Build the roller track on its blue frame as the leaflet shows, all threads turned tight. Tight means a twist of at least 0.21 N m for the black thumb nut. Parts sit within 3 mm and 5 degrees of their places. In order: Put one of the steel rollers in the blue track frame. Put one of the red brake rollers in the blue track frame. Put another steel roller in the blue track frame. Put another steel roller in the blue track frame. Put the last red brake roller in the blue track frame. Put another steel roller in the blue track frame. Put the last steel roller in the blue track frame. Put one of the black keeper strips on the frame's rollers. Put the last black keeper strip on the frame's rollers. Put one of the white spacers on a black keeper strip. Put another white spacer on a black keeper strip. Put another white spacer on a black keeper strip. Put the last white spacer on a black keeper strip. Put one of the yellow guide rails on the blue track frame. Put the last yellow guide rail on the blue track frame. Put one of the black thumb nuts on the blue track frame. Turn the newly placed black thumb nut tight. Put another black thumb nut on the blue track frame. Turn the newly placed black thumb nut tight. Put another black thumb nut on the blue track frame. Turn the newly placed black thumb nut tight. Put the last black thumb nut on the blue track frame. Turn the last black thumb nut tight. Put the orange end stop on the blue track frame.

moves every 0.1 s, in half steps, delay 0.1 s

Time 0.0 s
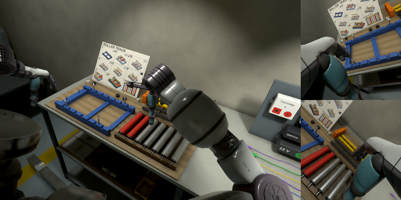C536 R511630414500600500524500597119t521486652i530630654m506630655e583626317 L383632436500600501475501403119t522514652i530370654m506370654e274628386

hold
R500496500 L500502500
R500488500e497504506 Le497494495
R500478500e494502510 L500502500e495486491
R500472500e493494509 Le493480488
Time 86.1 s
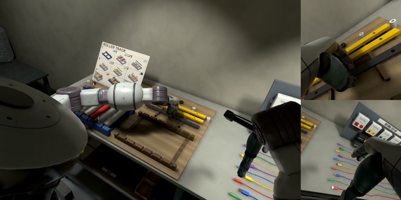C536 R584615343500600500571500570119t521486652i530630654m506630655e593618228 L542686473507599509447511416021t522461653i530420654m506419654e408644443

L501496502t501485495i499510497m500505498e499490503
L501484502t501485495i500510497m500505498
L499456503
L500428500
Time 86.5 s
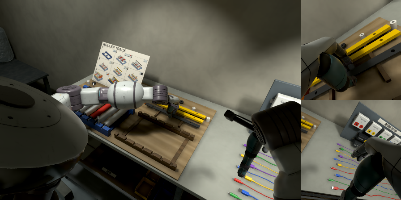C536 R584615344500600500571500570119t521486652i530630654m506630655e593618228 L543684473507599509447511416017t521459652i530422654m506421654e408642443

L500398500e507458512
L495388499e505450513
L475390496e486452513
L452402493e464458510
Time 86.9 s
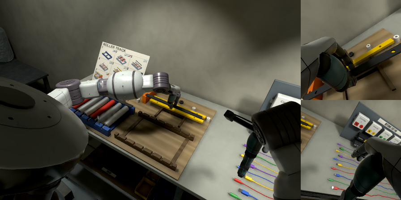C536 R584615344500600500571500570119t521486652i530630654m506630655e593618228 L542664473507599509447511416017t522459652i530422654m506421654e409635446

L422434490e434470506
L400460487e408478501
L386490483e390488495
L383500485e385488489
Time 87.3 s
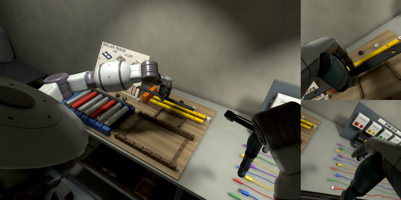C536 R584615344500600500571500570119t521486652i530630654m506630655e593618228 L525652471507599509447512416017t522459652i530422654m506421654e396628447

L383508485e383484483
L384506484
L383506483498498501500
L383508483
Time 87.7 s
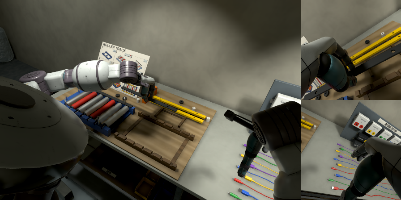C536 R584615344500600500571500570119t521486652i530630654m506630655e593618228 L502653468507599510447512416017t522459652i530422654m506421654e372625443

L384506484
L383508485
L383506485
L383506483
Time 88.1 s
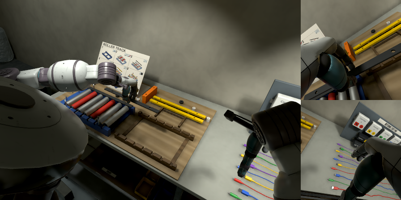C536 R584615344500600500571500570119t521486652i530630654m506630655e593618228 L478654465507599509448512416017t522459652i530422654m506421654e347619435

L385506482
L386504483
L384504484
L384506484498498501500e404426399
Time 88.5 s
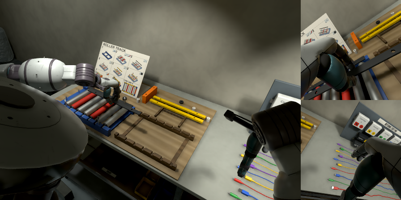C536 R584615344500600500571500570119t521486652i530630654m506630655e593618228 L454655461507599509448512416017t522459652i530422654m506421654e324606419

L384506484e411432392
L386504483e423434388
L384504484e431432383
L389506484e442438385
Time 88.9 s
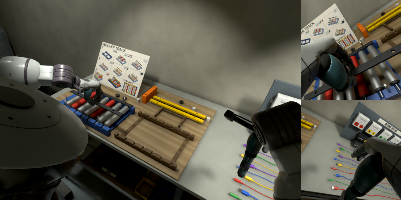C536 R584615344500600500571500570119t521486652i530630654m506630655e593618228 L431657458506599509448511415017t522459652i530422654m506421654e306591397

L412518489
L439528491
L470524497
L489510502
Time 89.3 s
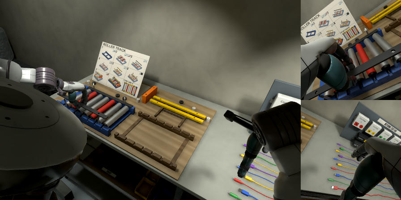C536 R584615343500600500571500570119t521486652i530630654m506630655e593618228 L414661456507599509448511415017t521459652i530422654m506421654e297581379

Lt502486496i499510497m501506498
hold
hold
L500506500
